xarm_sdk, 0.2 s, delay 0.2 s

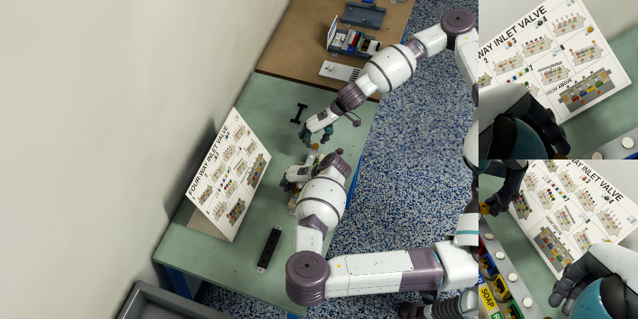R 656 -229 130, 4 1 -100, 86 52 4, 34, tips 21 30 153, 34 85 154, 9 85 154. L 650 5 131, 6 1 -100, -99 -9 -6, 15, tips 21 -40 153, 33 -73 154, 9 -77 154. Base. Camera 334 975 1772, 28 -50 -82, -91 -40 -7
right.set_servo_cartesian([656.4, -229.2, 130.3, 177.7, 0.9, 121.0])
right.set_gripper_position(244)
right.move_thumb(21.2, 30.3, 153.3)
right.move_index(33.8, 84.7, 154.4)
right.move_middle(9.3, 85.2, 154.5)
left.set_servo_cartesian([650.2, 4.9, 131.0, -176.7, 0.4, -84.8])
left.set_gripper_position(105)
left.move_thumb(21.3, -39.9, 152.9)
left.move_index(33.3, -73.1, 154.1)
left.move_middle(8.7, -77.0, 154.4)
base.move(0.0, 0.0, 0.0)

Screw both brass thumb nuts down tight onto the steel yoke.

right.set_servo_cartesian([655.1, -225.5, 113.3, 177.8, 1.2, 121.1])
right.set_gripper_position(228)
right.move_thumb(21.3, 32.3, 153.3)
right.move_index(33.8, 83.7, 154.4)
right.move_middle(9.3, 83.2, 154.5)
left.set_servo_cartesian([650.6, 5.4, 123.3, -176.7, 0.4, -84.8])
left.set_gripper_position(4)
left.move_thumb(21.6, -56.0, 147.9)
left.move_index(32.2, -66.4, 152.0)
left.move_middle(7.9, -67.3, 150.6)
